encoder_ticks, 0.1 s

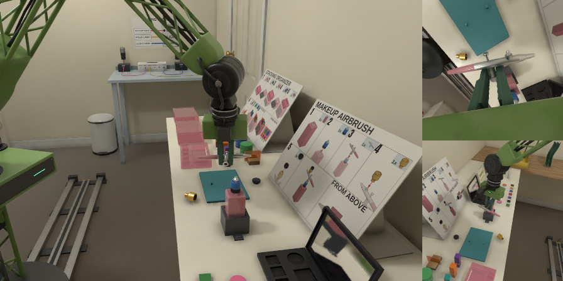R joints -5 36 99 8 43 81, 860 93 136, 1 10 -100, 99 14 3, 15. Torso joints 566. Base. Camera 1017 -664 515, -24 90 -37, 97 25 0
1992,2462,3180,2141,2539,2966,15,566,0,0,2048

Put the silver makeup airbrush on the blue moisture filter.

2035,2458,3180,2353,2591,2848,0,566,0,0,2048
